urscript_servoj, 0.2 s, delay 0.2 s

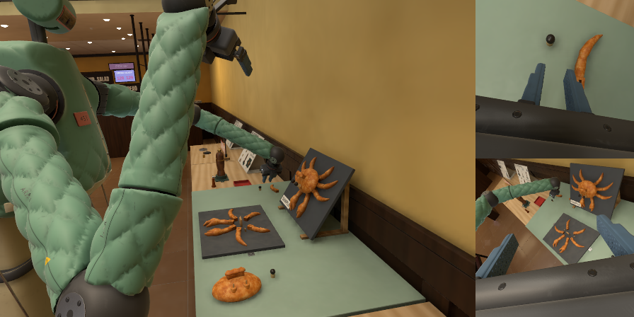R joints 41 43 1 133 -83 86 20, 585 -228 1520, 36 82 -45, 79 -52 -32, 110. L joints 72 48 -100 73 58 -90 -44, 835 576 944, -14 58 -80, 98 22 -1, 27. Torso joints 911. Camera 527 -972 1469, 9 97 -24, 99 -11 -6
servoj([0.7168, 0.7472, 0.0137, 2.3254, -1.4493, 1.5050, 0.3510]) # right
rq_move(0) # right
servoj([1.2628, 0.8461, -1.7451, 1.2738, 1.0057, -1.5643, -0.7696]) # left
rq_move(192) # left
set_torso([0.911])

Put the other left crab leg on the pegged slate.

servoj([0.7165, 0.7482, 0.0166, 2.3295, -1.4471, 1.5050, 0.3538]) # right
servoj([1.2596, 0.7578, -1.7339, 1.0797, 1.0174, -1.5295, -0.8442]) # left
